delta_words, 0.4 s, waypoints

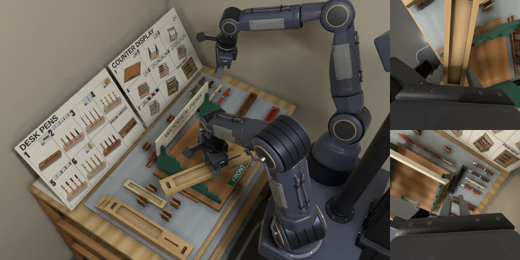R 90 979 1019, -13 99 -1, -1 1 100, 17. L 58 1054 666, 0 100 0, -44 0 90, 53. Base. Camera 2058, 0 79 61, 100 -1 0

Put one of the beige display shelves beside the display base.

R right 56 down 75 away 65 tipnear 1 cw 22 tipright 5 close 4 L right 80 down 13 away 76 ccw 22 close 10 B500500500
